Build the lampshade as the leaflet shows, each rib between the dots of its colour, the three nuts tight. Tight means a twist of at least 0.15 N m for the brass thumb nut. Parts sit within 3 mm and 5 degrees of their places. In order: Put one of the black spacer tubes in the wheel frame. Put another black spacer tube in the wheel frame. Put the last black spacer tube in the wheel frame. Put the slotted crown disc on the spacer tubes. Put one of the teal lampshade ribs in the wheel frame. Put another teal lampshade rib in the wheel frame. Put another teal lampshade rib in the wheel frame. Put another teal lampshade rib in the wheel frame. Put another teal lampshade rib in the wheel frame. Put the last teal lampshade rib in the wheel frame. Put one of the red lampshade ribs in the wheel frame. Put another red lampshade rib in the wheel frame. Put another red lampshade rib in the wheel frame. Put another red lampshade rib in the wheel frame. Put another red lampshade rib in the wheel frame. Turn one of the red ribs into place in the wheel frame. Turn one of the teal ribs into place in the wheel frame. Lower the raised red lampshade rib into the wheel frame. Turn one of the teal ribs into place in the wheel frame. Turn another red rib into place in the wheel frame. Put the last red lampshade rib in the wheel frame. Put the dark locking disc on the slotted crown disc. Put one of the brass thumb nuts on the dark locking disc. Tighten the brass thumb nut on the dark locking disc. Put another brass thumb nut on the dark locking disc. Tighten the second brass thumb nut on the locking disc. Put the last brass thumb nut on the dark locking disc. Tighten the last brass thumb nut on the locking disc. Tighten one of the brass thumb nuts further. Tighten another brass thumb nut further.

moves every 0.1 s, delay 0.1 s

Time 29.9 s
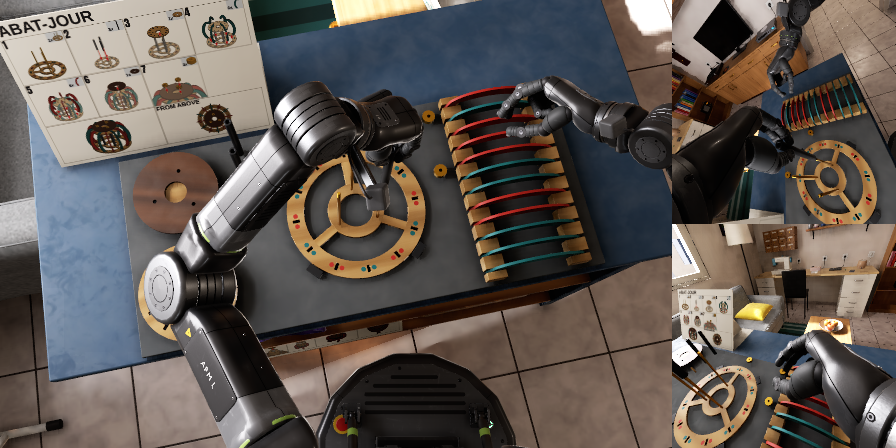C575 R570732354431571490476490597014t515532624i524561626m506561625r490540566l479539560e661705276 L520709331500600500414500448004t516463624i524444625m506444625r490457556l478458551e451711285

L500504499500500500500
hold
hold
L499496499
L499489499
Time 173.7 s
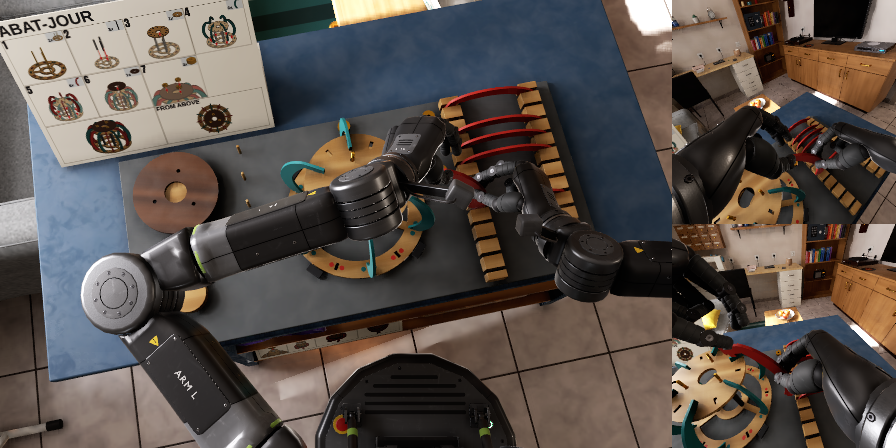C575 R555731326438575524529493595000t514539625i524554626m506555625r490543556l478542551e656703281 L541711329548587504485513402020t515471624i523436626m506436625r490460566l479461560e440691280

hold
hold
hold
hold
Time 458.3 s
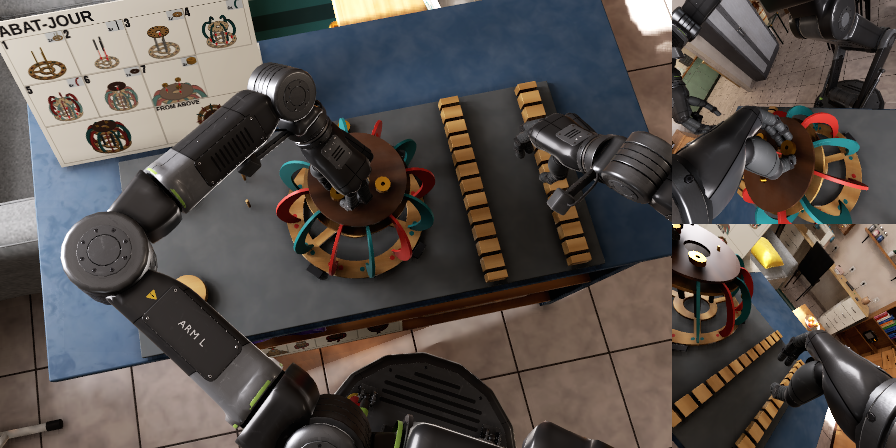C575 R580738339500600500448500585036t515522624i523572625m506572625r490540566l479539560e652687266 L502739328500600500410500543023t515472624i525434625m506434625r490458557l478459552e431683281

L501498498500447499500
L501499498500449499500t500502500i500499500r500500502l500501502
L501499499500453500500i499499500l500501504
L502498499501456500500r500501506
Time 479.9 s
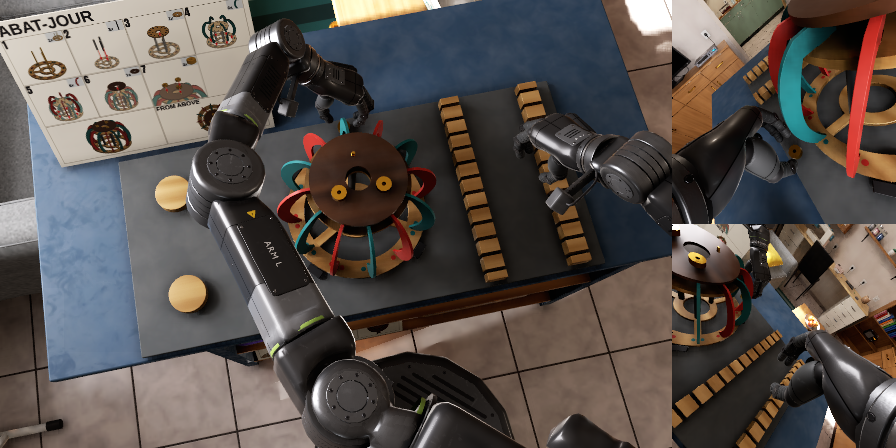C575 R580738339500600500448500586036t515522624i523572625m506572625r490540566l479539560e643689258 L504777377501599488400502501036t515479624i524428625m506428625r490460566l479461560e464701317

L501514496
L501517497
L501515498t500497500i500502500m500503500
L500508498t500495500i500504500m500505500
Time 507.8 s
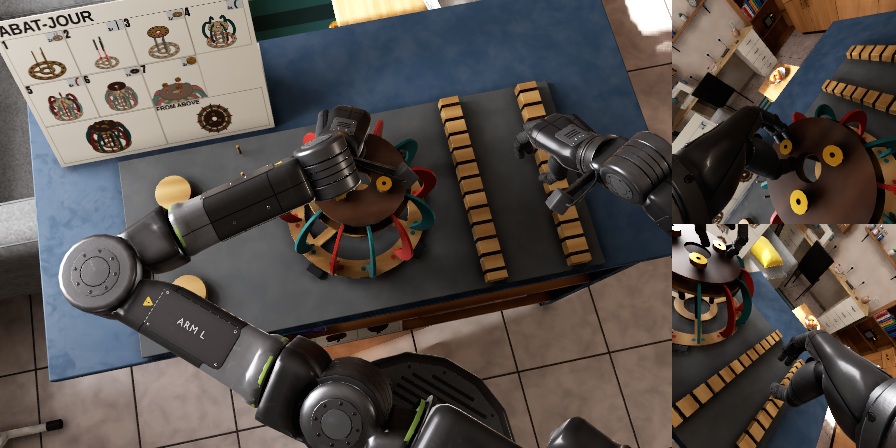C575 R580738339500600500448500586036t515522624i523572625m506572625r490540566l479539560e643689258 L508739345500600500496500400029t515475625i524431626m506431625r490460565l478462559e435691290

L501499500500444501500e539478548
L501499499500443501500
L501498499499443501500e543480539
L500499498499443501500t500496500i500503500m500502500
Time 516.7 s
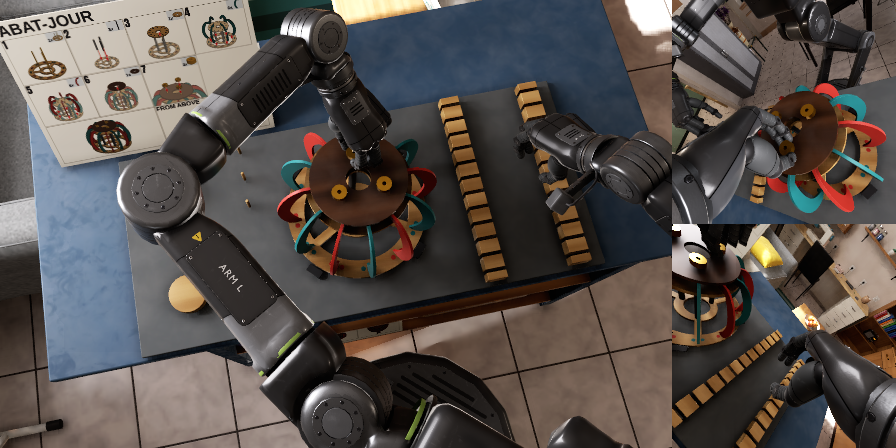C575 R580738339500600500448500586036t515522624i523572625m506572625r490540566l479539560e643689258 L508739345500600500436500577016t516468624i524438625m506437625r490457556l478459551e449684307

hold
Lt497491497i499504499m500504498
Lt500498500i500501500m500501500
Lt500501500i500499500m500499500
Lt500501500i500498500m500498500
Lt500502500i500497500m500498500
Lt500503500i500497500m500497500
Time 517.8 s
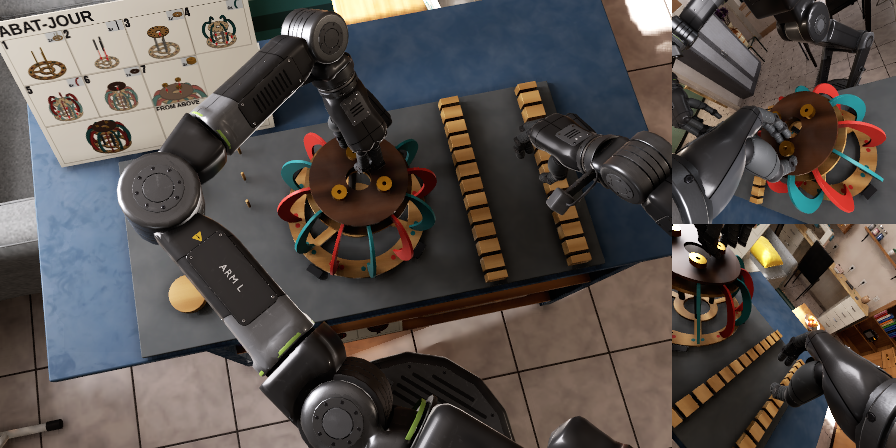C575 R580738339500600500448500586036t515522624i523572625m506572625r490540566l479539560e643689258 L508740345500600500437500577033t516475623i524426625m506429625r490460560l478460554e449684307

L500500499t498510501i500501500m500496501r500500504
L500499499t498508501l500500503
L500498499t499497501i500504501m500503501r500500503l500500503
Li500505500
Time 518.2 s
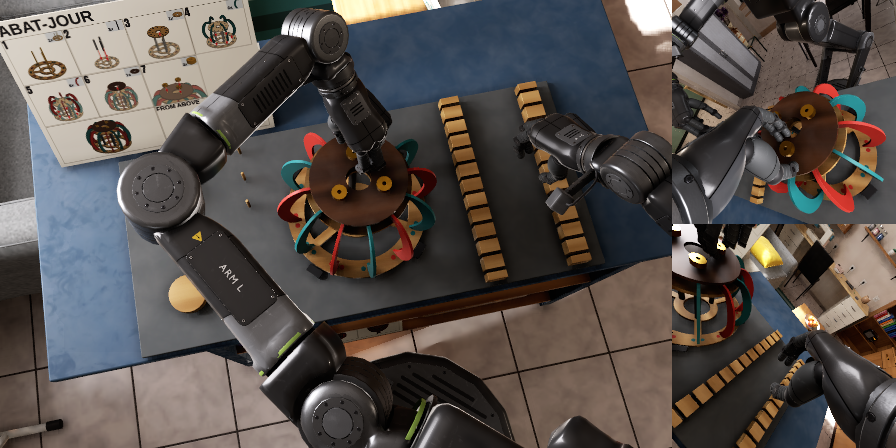C575 R580738339500600500448500586036t515522624i523572625m506572625r490540566l479539560e643689258 L508739345500600500437500577041t515483625i524428626m506427625r490460565l479461558e449683307

Lt500493500i500506500m500505500
Lt501493500i500507500m500506500
Lt501493500i500506500m500506500
Lt500494500i500506500m500506500
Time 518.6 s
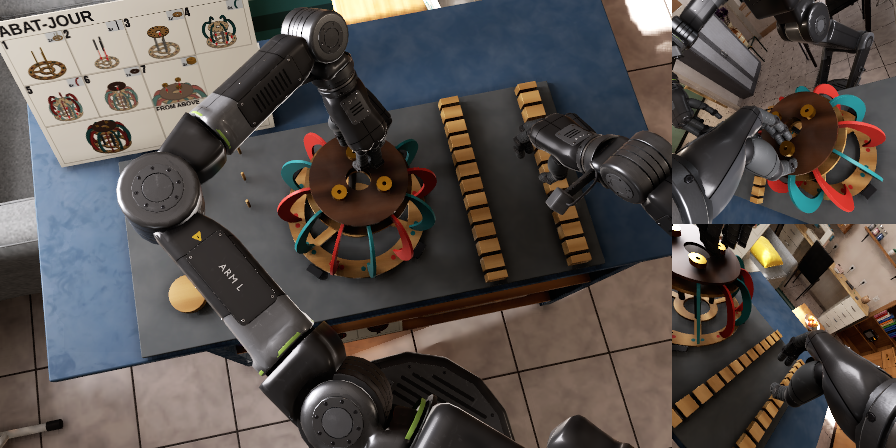C575 R580738339500600500448500586036t515522624i523572625m506572625r490540566l479539560e643689258 L508739345500600500437500577024t515474625i524436626m506435626r490459566l479461560e449683306

Lt500493499i500506499m500506499
Lt500493499i500506499m500501499
Lt500497499i500502499m500502499
Lt501492498i499504499m500504498r500500499l500500499
L500500499t501488497i498506498m500507498r500500497l501500497
L500500499500501500500t501487496i498507498
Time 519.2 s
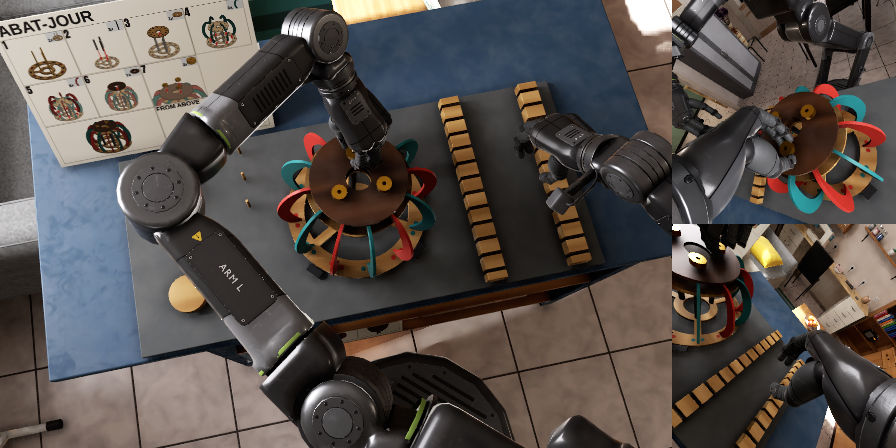C575 R580738339500600500448500586036t515522624i523572625m506572625r490540566l479539560e643689258 L508739345500600500437500577017t515470625i524439626m506437625r490459565l479461558e449683306

L500500499500503500500t501487496m500507497r500500497l501500497
L501501499500510500500t501485496i499508498m500508497r500500497
L501501499500519500500t501484495i499509497m499509496l500500498
L500501499500526500500t500483495r500500497l500500498
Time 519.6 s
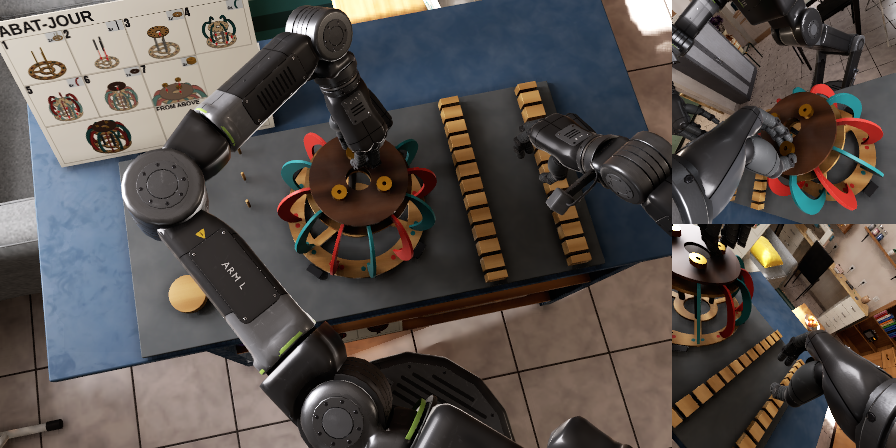C575 R580738339500600500448500586036t515522624i523572625m506572625r490540566l479539560e643689258 L508739345500600500448500585016t518470624i524439626m506439625r490460561l479461555e452683309

L500501499500529501500t498483495i499510497m500507497l500500498e519492513
L500501499501530501500t496483495r500500497l500499498
L499502499501530500500
L499502499500530500500
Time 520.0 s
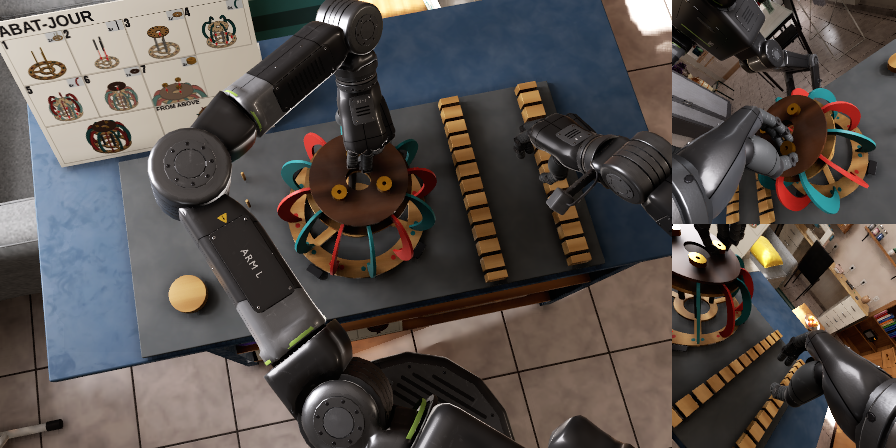C575 R580738339500600500448500586036t515522624i523572625m506572625r490540566l479539560e643689258 L508739345500600500482500598016t519470625i524439626m506440625r491460558l479460553e458681313

L499502499500530501500t494482494i498509497m500505498r499499498l500499499
L499502499500524501500
hold
L498502499500504500500t494483494r500498499l500499499
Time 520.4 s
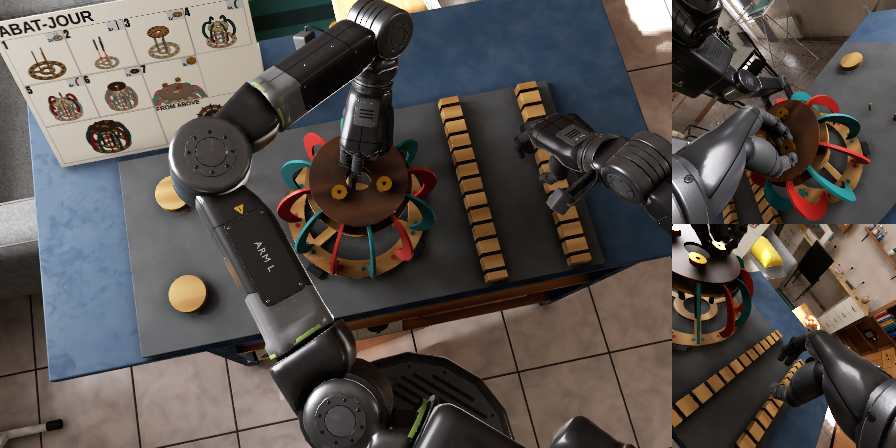C575 R580738339500600500448500586036t515522624i523572625m506572625r490540566l479539560e643689258 L508739345500600500517500599015t518469624i524438626m506440625r490459557l478459552e463680316

hold
hold
hold
L499502499501511500500e504497502
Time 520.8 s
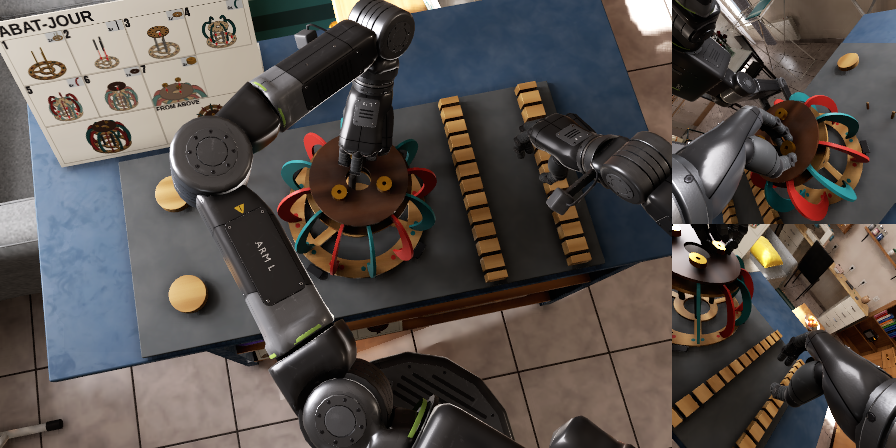C575 R580738339500600500448500586036t515522624i523572625m506572625r490540566l479539560e643689258 L508739345500600500518500598015t517469624i524438626m506440625r490457556l478458551e463680317

L499502499501522500500
L499502499500527501500
L498502499500525501500t494483494
L498502499500517500500
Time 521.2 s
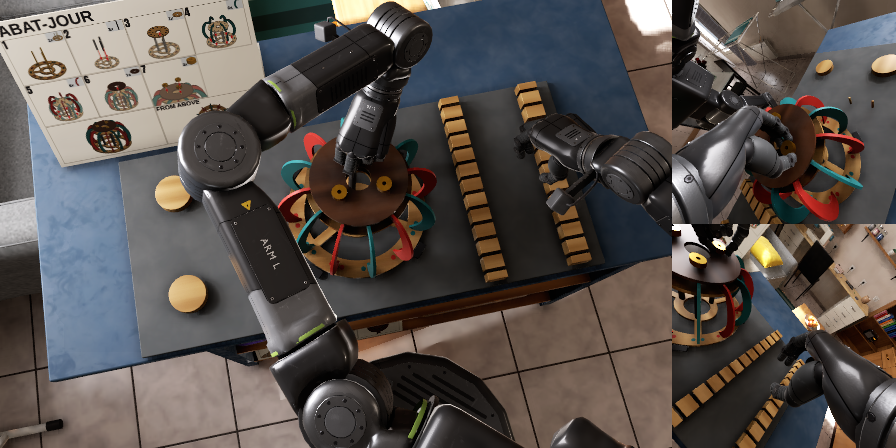C575 R580738339500600500448500586036t515522624i523572625m506572625r490540566l479539560e643689258 L508739345500600500548500588015t517469624i524438626m506440625r490457556l478458551e466679318

hold
hold
hold
L499502499
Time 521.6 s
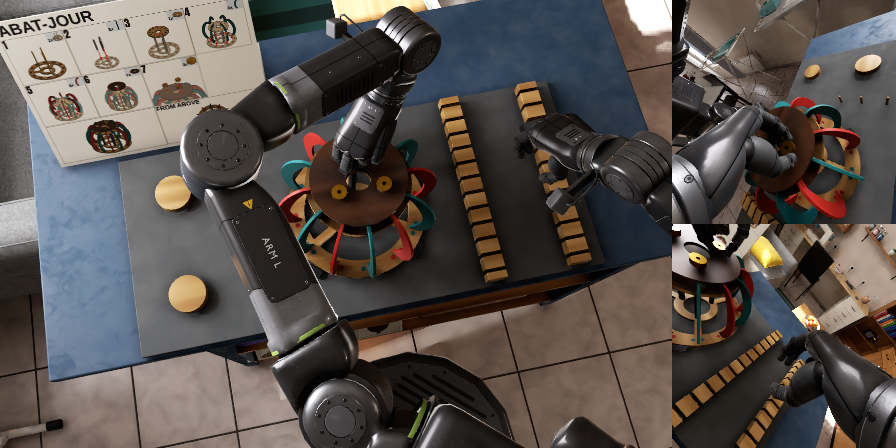C575 R580738339500600500448500586036t515522624i523572625m506572625r490540566l479539560e643689258 L508739345500600500553500585015t516470624i524438625m506440625r490457556l478458551e466679318

hold
Lt493483495m500504499
hold
Lt495488496i499507498m500503499
Lt498496498i500503499m500501499
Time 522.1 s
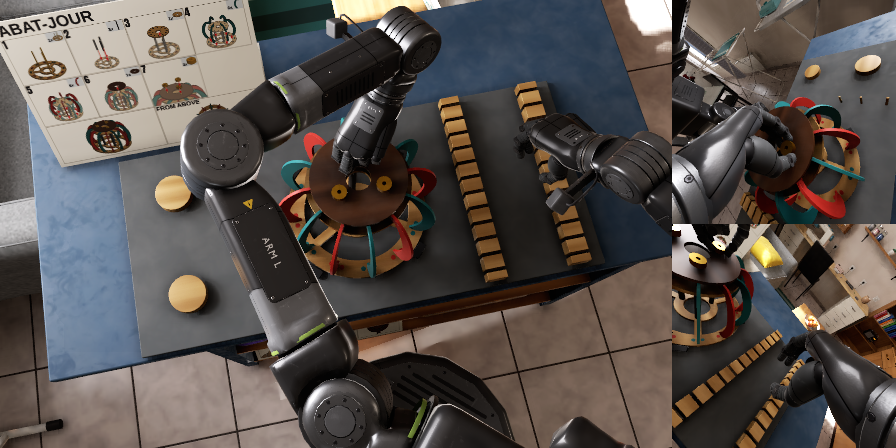C575 R580738339500600500448500586036t515522624i523572625m506572625r490540566l479539560e643689258 L508739345500600500553500585015t516469624i524438626m506440625r490457556l478458551e467679318

Lt500501500i500499500m500500499
Lt500501500i500498500m500499500
Lt500502500i500497500m501498500
Lt500503500i500497500m501497500
Lt500506500i500493500m500493500r500501501l500501501
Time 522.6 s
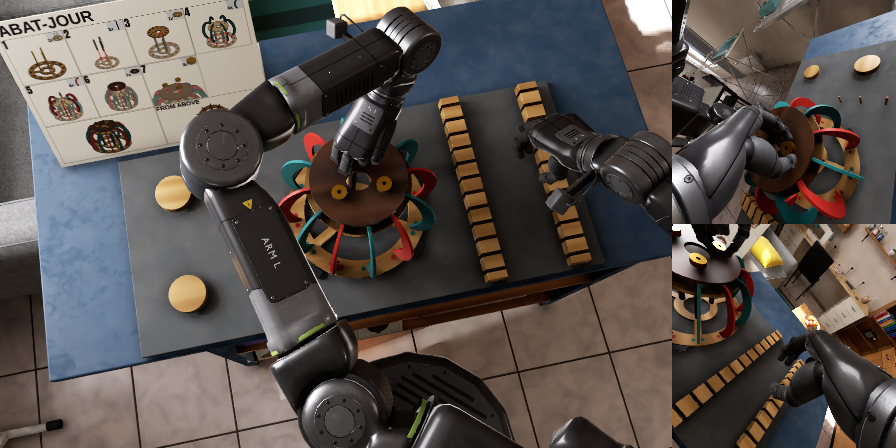C575 R580738339500600500448500586036t515522624i523572625m506572625r490540566l479539560e643689258 L508739345500600500554500584019t516471624i524437625m506438625r490457556l478458551e467679318

Lt499507500i500493500m500493500r500503503l500500503
Lt499507501i500493501r500502506l500501504
Lt499506501i500494501m500499500r500501504l501503504
Lt499503501i500496501r500500507l501502506
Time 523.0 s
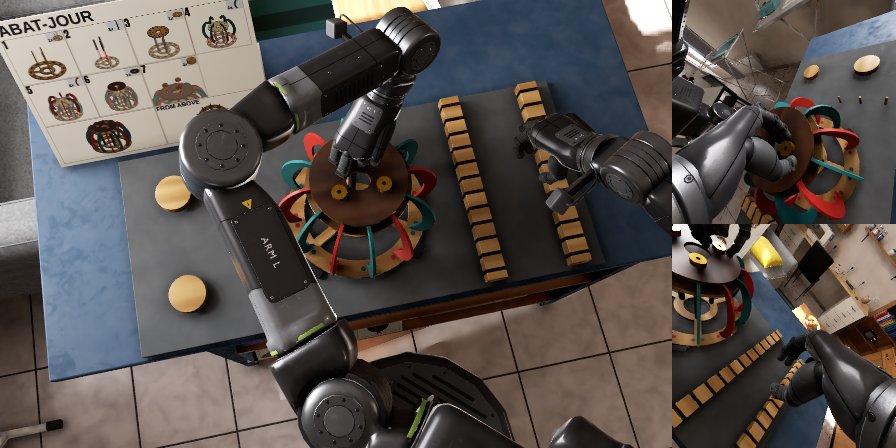C575 R580738339500600500448500586036t515522624i523572625m506572625r490540566l479539560e643689258 L508740345500600500554500584029t516475624i523432625m506431625r490460561l478460555e466679318

Lt500498500i500499500r500500504l501501504
Lt500494500i500502500m500502500r500499500l500499500
Lt500494499r500500497l501500497
Li500503500r500500497l501500497
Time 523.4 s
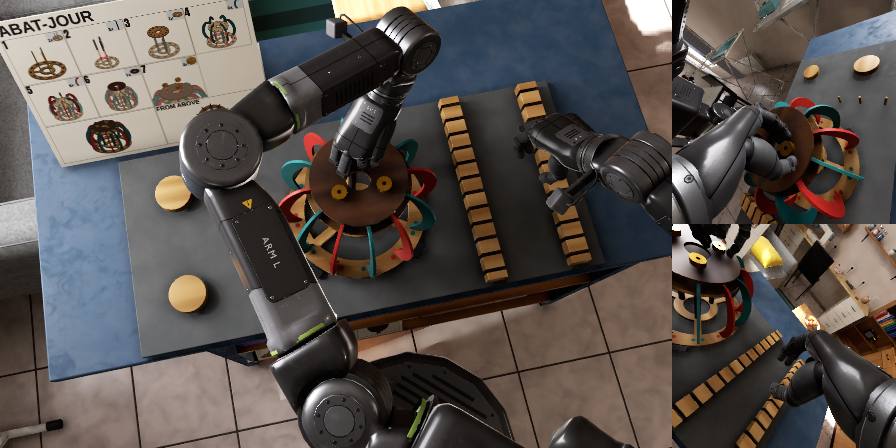C575 R580738339500600500448500586036t515522624i523572625m506572625r490540566l479539560e643689258 L508739345500600500554500584026t516473624i523432625m506433625r490459563l479460557e467679318

Lt500496499m500501500r500500497l500500498
L499500498t500499500i500501500l500499498
L500498499500497500500t499500500r500499499l500499499
L500498499501479500500t499501500i500499500m500499500r500499501l500500501e495499497
L500498498501460500500t500504501i500498501m500498501r500500502
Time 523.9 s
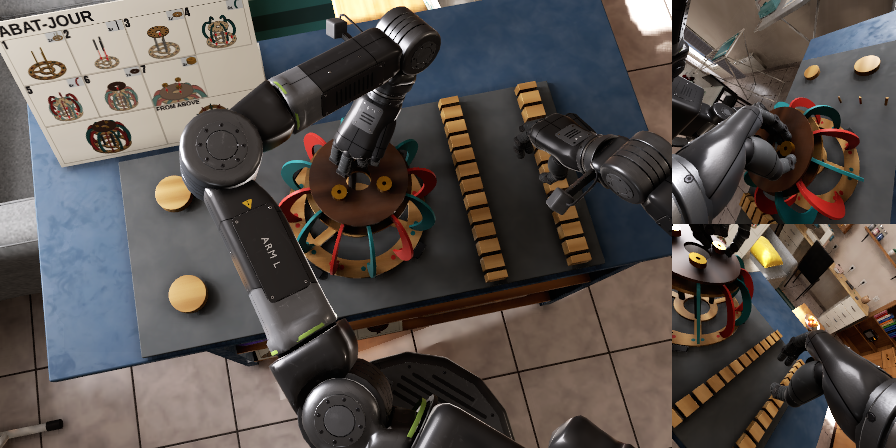C575 R580738339500600500448500586036t515522624i523572625m506572625r490540566l479539560e643689258 L508739345500600500550500587023t515472624i523434625m506434625r490459560l479460555e466679318

L500498498500450500500t500504501l500500502
L500499498500449499500r500500502l500500502e477507487
L500499499500449499500t500501500i500499500r500500502
L501499499501448499500m500502499r500500502l500500502
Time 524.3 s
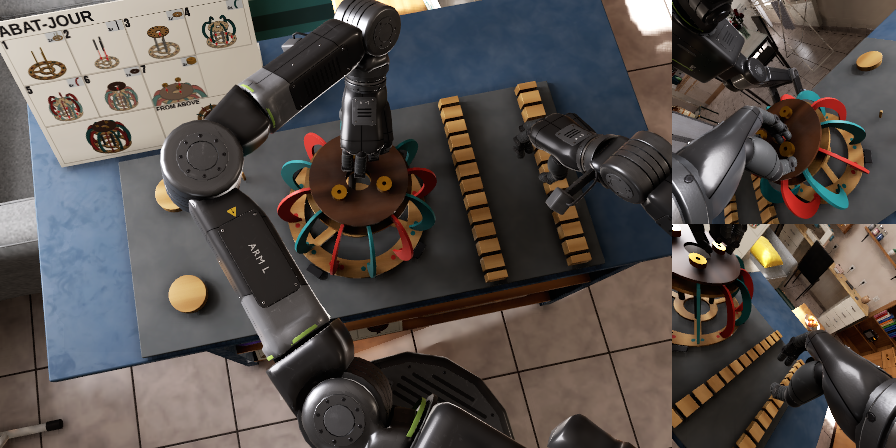C575 R580738339500600500448500586036t515522624i523572625m506572625r490540566l479539560e643688258 L507739345499600500482500598030t515475624i523432626m506428627r490459563l478460557e457681312

L501499500501448500500m500505498r500500502
L502499501501448500500m499508497r500500502
L502500502501447499500m498510497l500501501
L502502503501446499500t502497500i500504500m496505498l501501501
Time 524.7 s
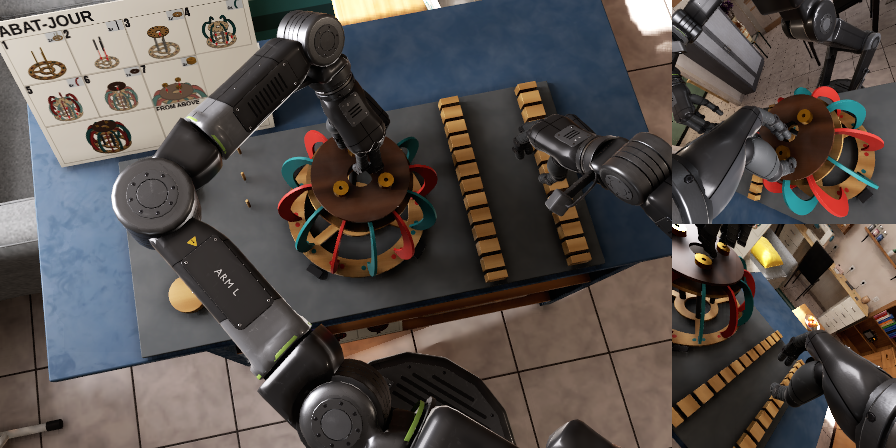C575 R579738338500600500448500586036t515522624i523572625m506572625r490540566l479539560e643689258 L507738343499600499420499560033t511476624i523431626m510425626r490459565l478460559e442687300

L502504505501447499500t505496501i500506500m496503499
L503506506501450499500i500506500m496501500e477518465
L503507507501467499500t509496501i500506500e486513477
L502508508501486499500t513494501i500506499e494507489
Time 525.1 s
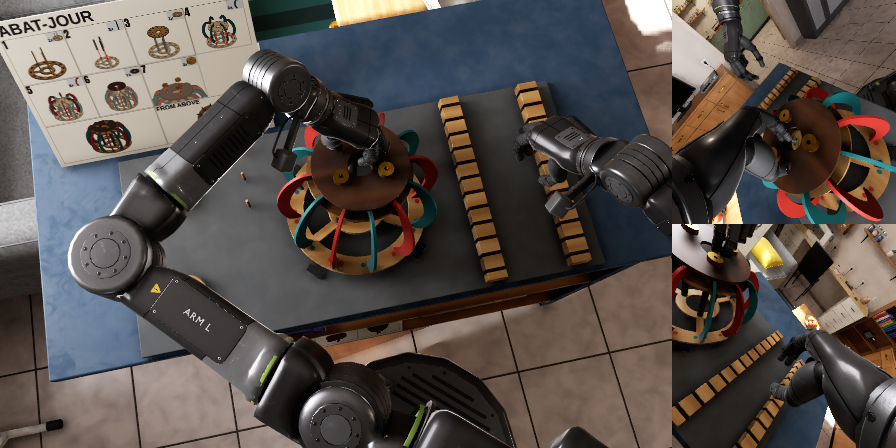C575 R579738338500600500448500586036t515522624i523572625m506572625r490540566l479539560e643689258 L507737342499600500400499495026t501474623i523437626m511429625r490459566l479461560e433693288

Li500506500e498502495
Lt515494502i500505500
Li500505500
Lt515493502i500506500
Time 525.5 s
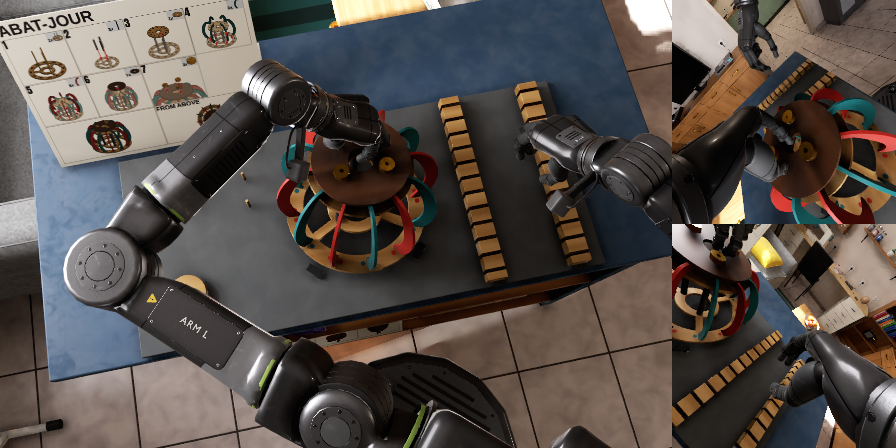C575 R580738338500600500448500586036t515522624i523572625m506572625r490540566l479539560e643689258 L508736343499600500400499491022t500473623i524444626m511429625r490459566l479461560e433693288

Lt515492502
Lt515491501
L501511506t515490501
L501512506t515489501
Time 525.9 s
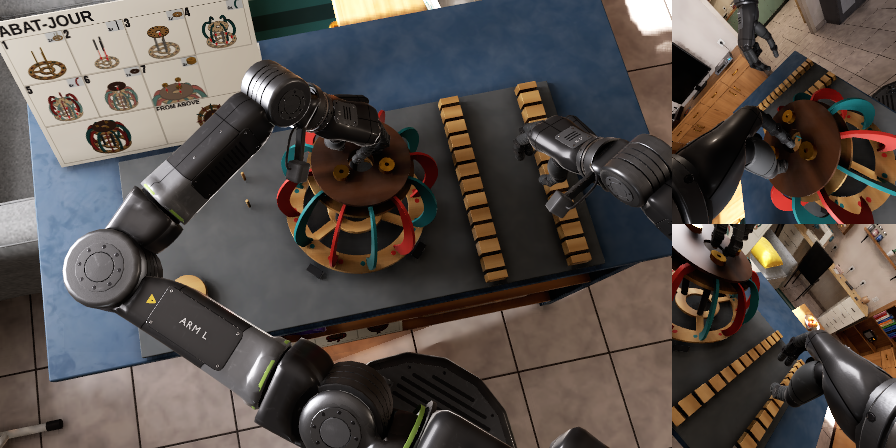C575 R579738338500600500448500586036t515522624i523572625m506572625r490540566l479539560e643689258 L508736343499600500400499491018t500472624i524449626m511429626r490459566l479461560e433693288

L501512506500499499500
L501513507500501499500t515487501
L501513507500509498500t515486500
L501514507499519498500t515486499i500502499m495505499
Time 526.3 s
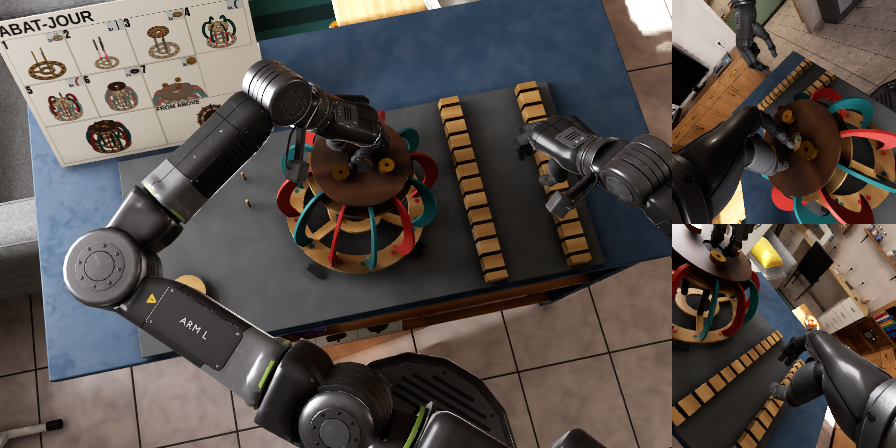C575 R580738338500600500448500586036t515522624i523572625m506572625r490540566l479539560e643689258 L507737344498600501400498496013t507467625i524449626m509428626r490459566l479461560e434692289

L502511504498526498500t509484496i499505498m497508498r500500498l500500498
L502503502501528499500t502478492i497511496m499510497r500500497
L503503501501530499500t501477491i496513495l501500497
L503503502501530500500t499478492m500507498r500500497e519488522
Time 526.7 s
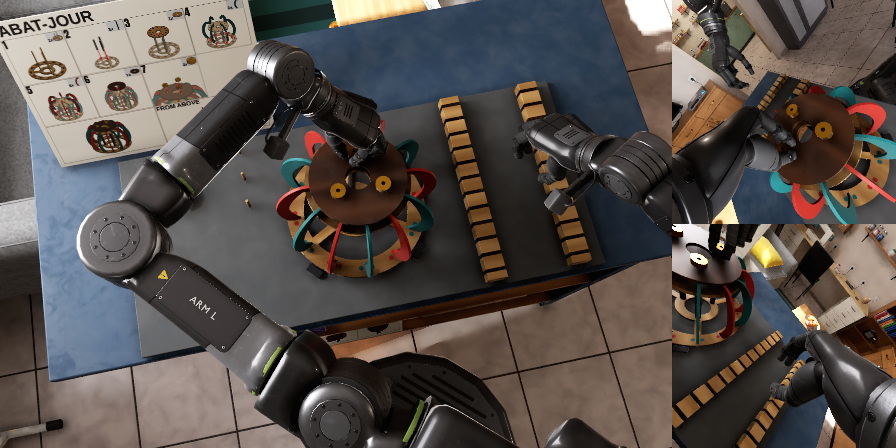C575 R579738338500600500448500586036t515522624i523572625m506572625r490540566l479539560e643689258 L507739344500600500406500534007t519463625i525450625m506433625r490459563l479461557e439689296

L504502502501531500500i496509496m500508497r500500497l501500497
L505502502501530499500t496481493i498505498m500509497
L504502502500530500500t494484494r499500497l500500498e522490521
L505502502500531500500l500500498e523488520
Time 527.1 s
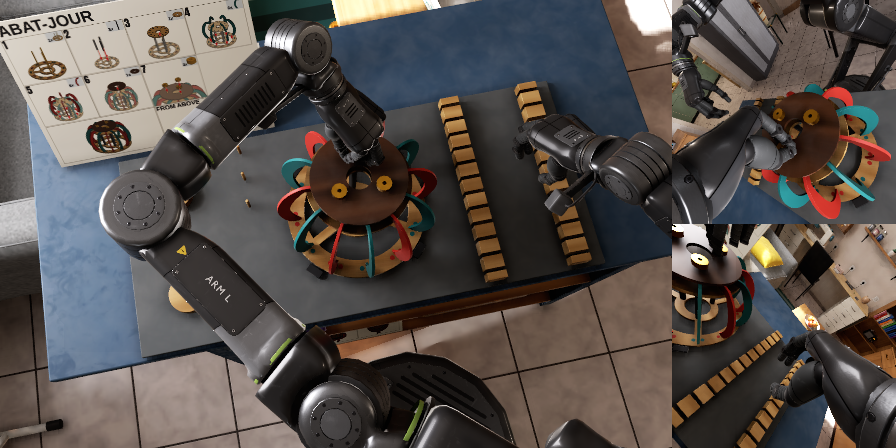C575 R579738338500600500448500586036t515522624i523572625m506572625r490540566l479539560e643688258 L506739344500600500428500570000t522459624i524452625m506434624r490460560l479461554e447684304

L505502502501531500500t491486494i497508497r500499497l500500498
L504502501501531500500t495484493m500505498l500499498
L504502502500523500500t495483493m500505498r500499498
L504502502500512500500r499499499l500499499
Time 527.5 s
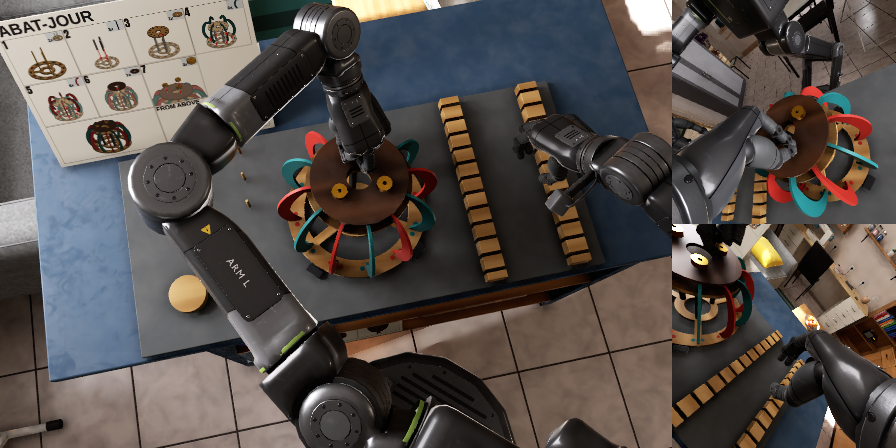C575 R580738338500600500448500586036t515522624i523572625m506572625r490540566l479539560e643689258 L507739344499600500460500592000t523459624i526451625m506437624r490459557l479460552e454681311

Lr499499499l500499499
L504502501501502499500r500499499
Li495511496r500499499l500499499
hold
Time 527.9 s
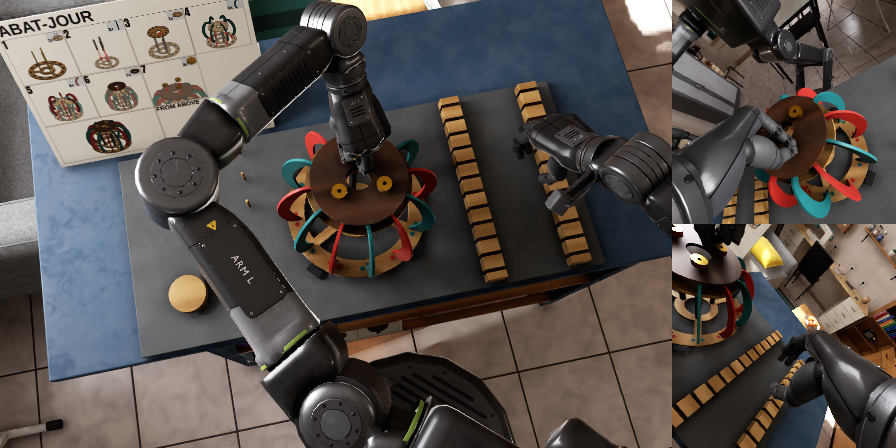C575 R579738338500600500448500586036t515522624i523572625m506572625r490540566l479539560e643689258 L506739344500600499462500593000t523459624i526450626m506437624r490458556l478459551e454681311

hold
Lt496484494
L503501500t495488495i497508497m500503499r500500501l500500501
L501499499t493501499i500496500m500498501r500502503l501501503
L501499499t493515500i500484500m500493501r500502506l501502507
Lt493519501i500481501m500492502l500502505
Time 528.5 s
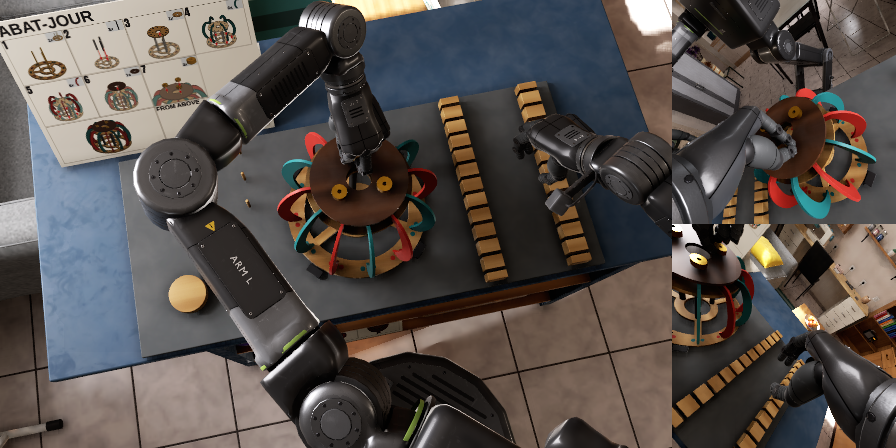C575 R580738339500600500448500586036t515522624i523572625m506572625r490540566l479539560e643689258 L506739344500600499462500593003t522459624i525448626m506436624r490459558l478459553e454682310

Lt493519501i500483500m500494501
Lt495512500i500486499r500500502l500500502
Lt499503500i498490498r500500502
L499498498t500499500i499497500r500500502l501500502
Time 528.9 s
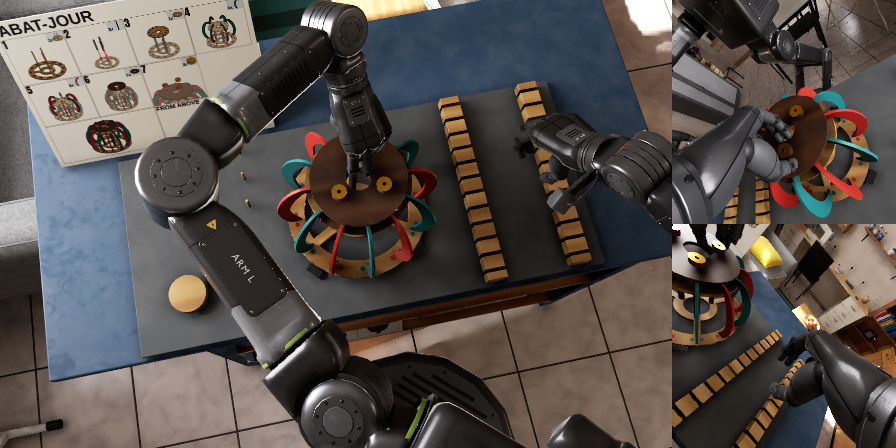C575 R580738339500600500448500586036t515522624i523572625m506572625r490540566l479539560e643689258 L507739344500600500463500593035t515479624i524429625m506429625r490460562l478461557e454682310

Li500503501r500500502
Lt501495500i500501501m500502500r500500502
L502499499t501492499i500502500m500504499r500500499l500500498
L503499500t500501500i500502500m501500500r500500501l500500501
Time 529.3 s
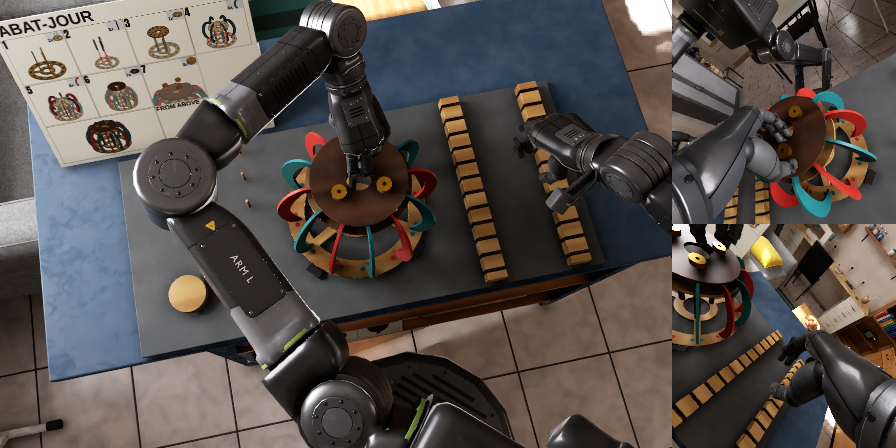C575 R580738339500600500448500586036t515522624i523572625m506572625r490540566l479539560e643689258 L506739344500600500463500593033t515476624i524427626m506429625r490460565l479461559e454682310

L504499501m500498500
L503499501
L502499500
hold
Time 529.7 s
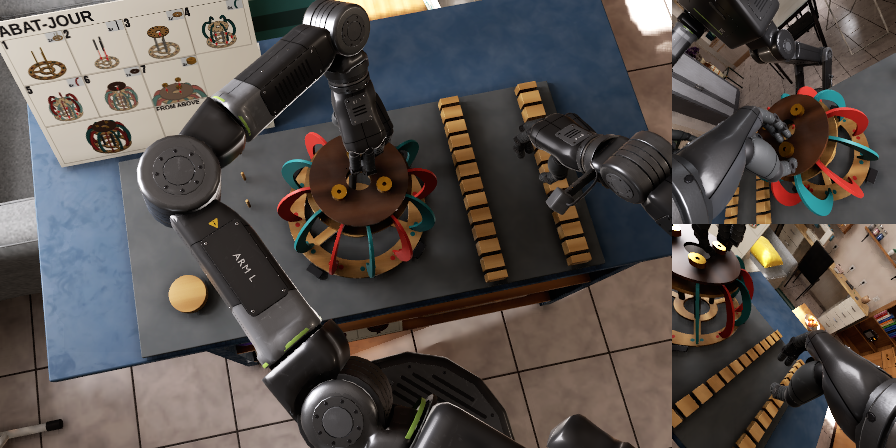C575 R580738339500600500448500586036t515522624i523572625m506572625r490540566l479539560e643689258 L508739345500600500463500593034t515477624i524429626m506429625r490460566l478461560e455681311

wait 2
L501499499t500497500i500504500m500502500
Lt500495500i500506500m500505500
Lt500495500i500506500
Lt500495500i500501500m500505500
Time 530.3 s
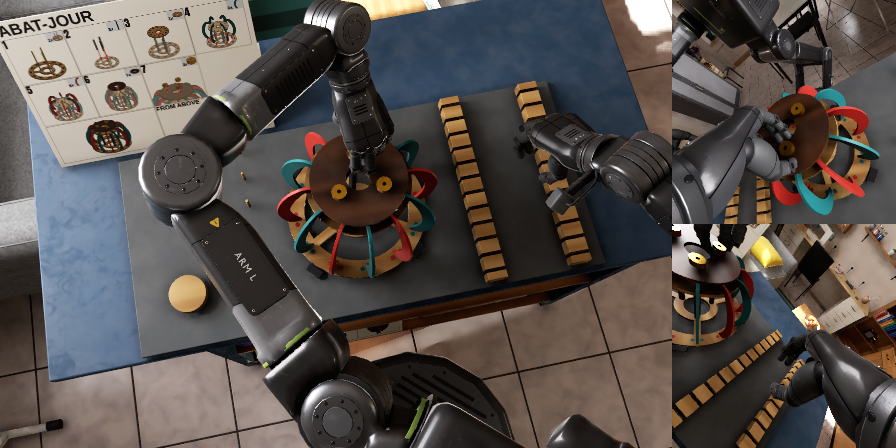C575 R580738339500600500448500586036t515522624i523572625m506572625r490540566l479539560e643689258 L508739345500600500463500593029t515476624i524432626m506431625r490460566l478461560e455681311

Lt500496500m500505500
Lt500496500m500505500
Lt500501500m500505500
Lt500497499i500505499m500501499
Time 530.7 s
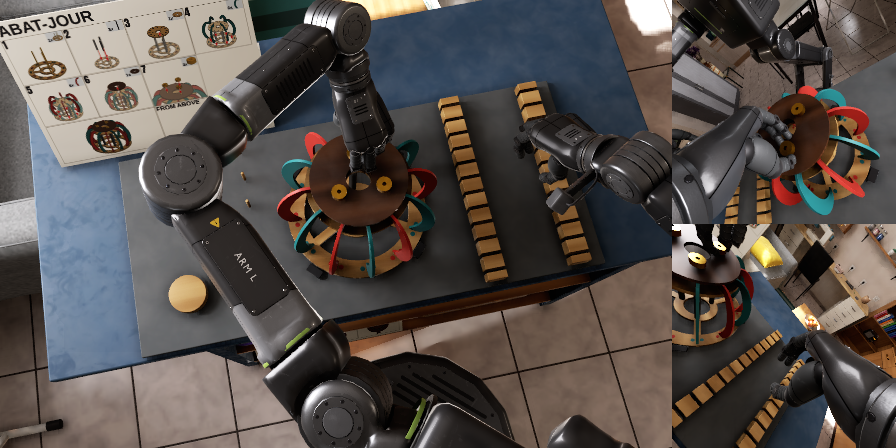C575 R580738339500600500448500586036t515522624i523572625m506572625r490540566l479539560e643689258 L508739345500600500463500593022t515471625i524432626m506436626r490460566l478461560e455681311

Lt501490497i499507498m500504498r500500498l500500498
Lt501485496i499508498m500506497r500500497l501500497
Lt501492498i499503499m500504498r500500497
Lt501490497i499504499m500505498r500500497l501499497
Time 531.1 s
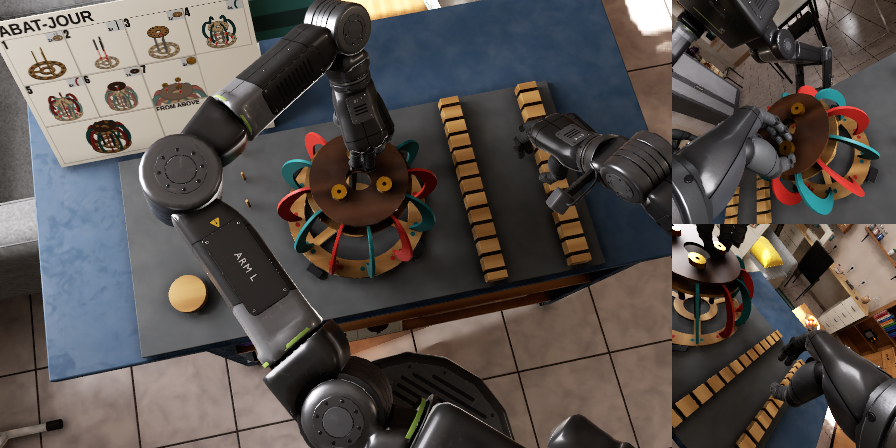C575 R580738339500600500448500586036t515522624i523572625m506572625r490540566l479539560e643689258 L508739345500600500463500593017t515469624i524436625m506437625r490460564l479461558e455681311

Lr500500497
Lr500500497l500500498
Li500504499r500500497l500500498
hold
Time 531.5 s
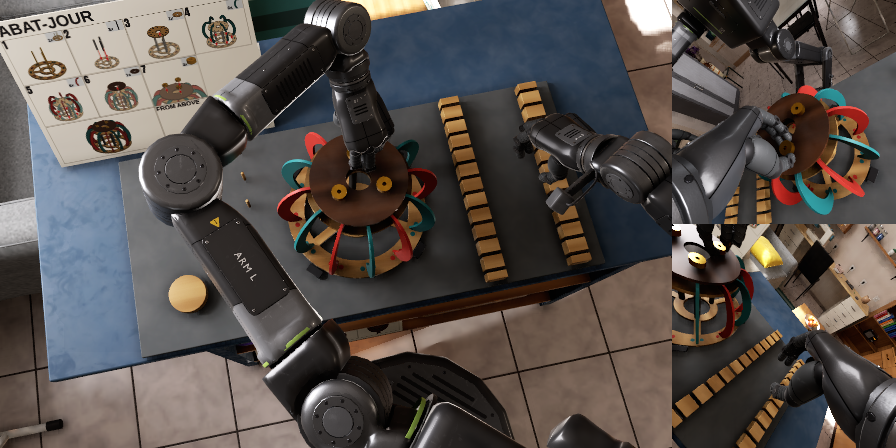C575 R580738339500600500448500586036t515522624i523572625m506572625r490540566l479539560e643689258 L508739345500600500463500593018t515469624i523436625m506437625r490460560l479460555e455681311

Lr500499497l500499498
hold
hold
Lr500499499l500499498
hold
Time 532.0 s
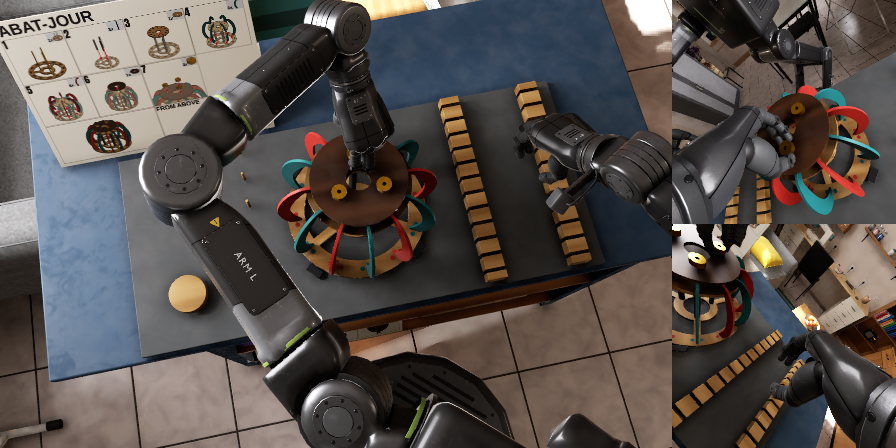C575 R580738339500600500448500586036t515522624i523572625m506572625r490540566l479539560e643689258 L508739345500600500463500593017t515469624i524437625m506437625r490458556l478458551e455681311

L500498498
Lr499499499
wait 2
L500499498500502500500
L500500498500506500500
L500500498500515501500m500506498
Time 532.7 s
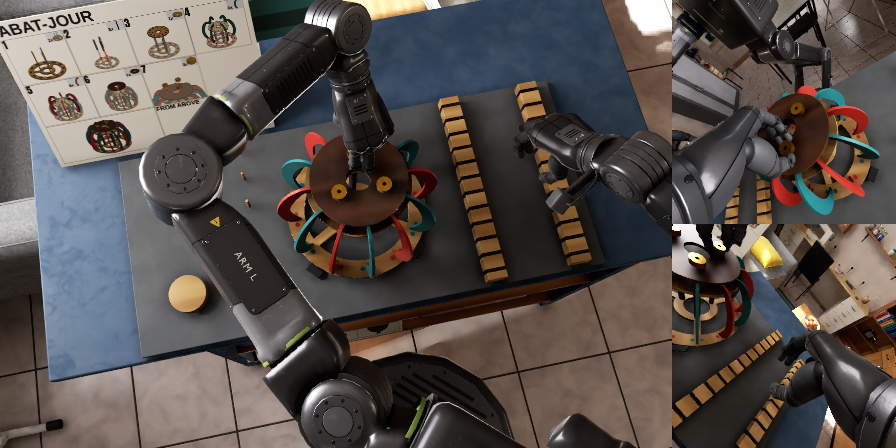C575 R580738339500600500448500586036t515522624i523572625m506572625r490540566l479539560e643689258 L508739345500600500467500594017t515469624i524437625m506437625r490457556l478458551e456681312

L500500498500523501500t501488497i499505499
L500500498500528500500t501486496m500507497e516495510
L500500498500527500500t499485495i499505498
L499501498500518500500t496486495
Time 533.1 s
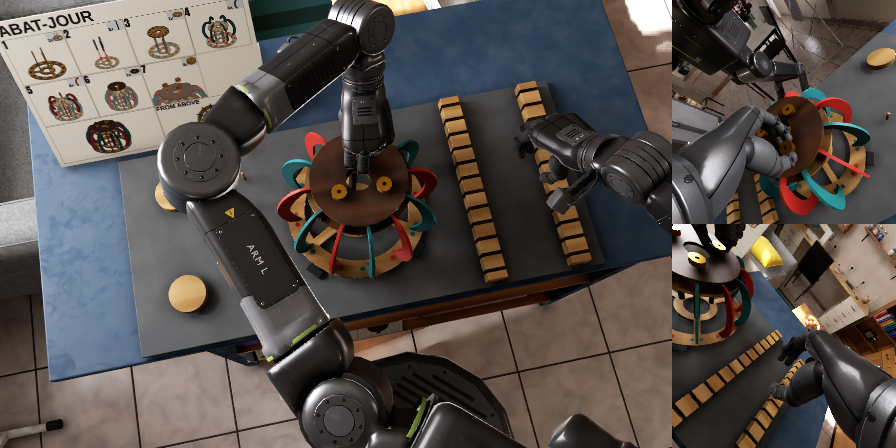C575 R580738339500600500448500586036t515522624i523572625m506572625r490540566l479539560e643689258 L508740345500600500501500600016t519468624i523438625m506437625r490457556l478458551e461680315

Lm500507497
L500500498
hold
Lt494487496i500504499
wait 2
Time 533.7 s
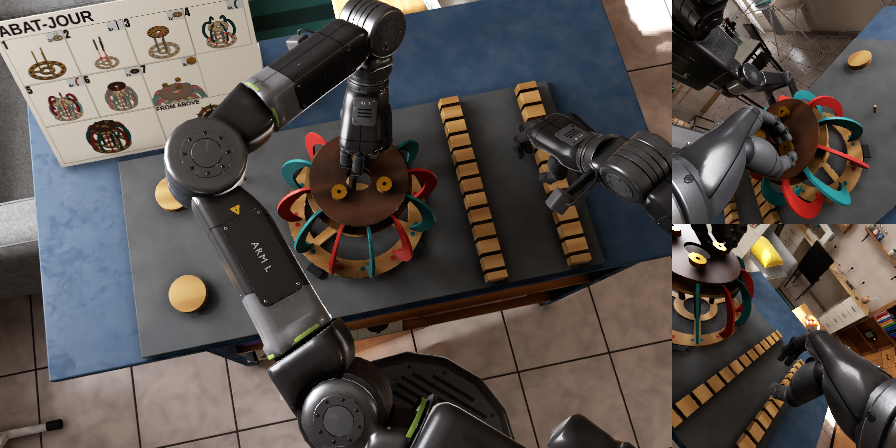C575 R580738339500600500448500586036t515522624i523572625m506572625r490540566l479539560e643689258 L508740345500600500507500600015t519468623i524438624m506438624r490457556l478458551e462680316

L501500498500501500500t494483494i499506498m499509496
L501500498500502500500t494481493
L501500498500505500500
L501500498500509500500t493482493m500510496
L501500497500515500500
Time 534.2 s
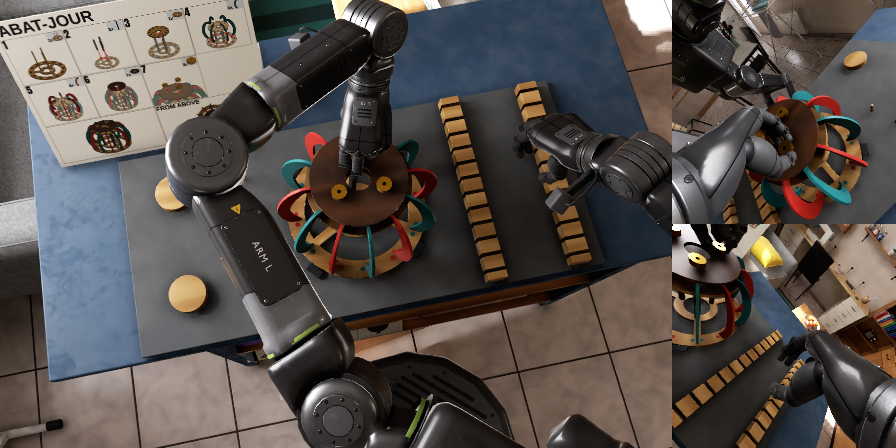C575 R580738339500600500448500586036t515522624i523572625m506572625r490540566l479539560e643689258 L508740345500600500514500599014t518467623i524438624m505438624r490457556l478458551e463679316

L501500497500517500500
L501500497500512500500
Lt491482494
hold
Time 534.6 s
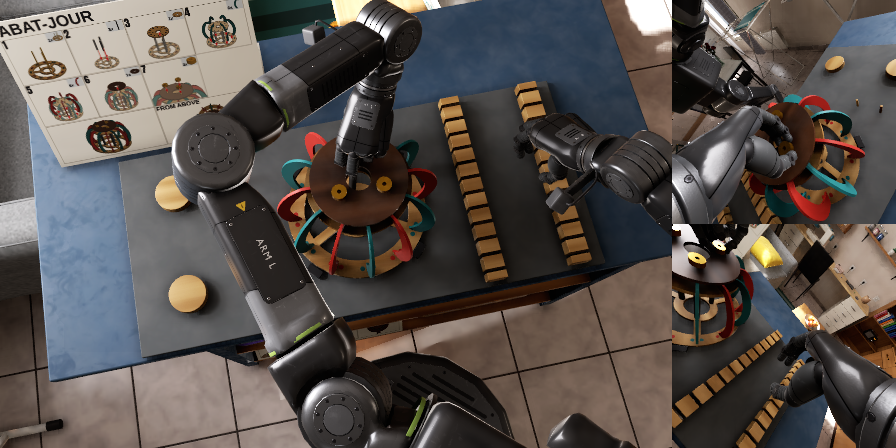C575 R580738339500600500448500586036t515522624i523572625m506572625r490540566l479539560e643689258 L508740345500600501530499596014t519467623i524439624m505438624r490457556l478458551e464679317

hold
Lt489482493i499505499m501509496
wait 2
L502499497t494491497i500502499m500505498
L502498497t501500500i500500499m499500500
Lt500501500i500499500m500499500
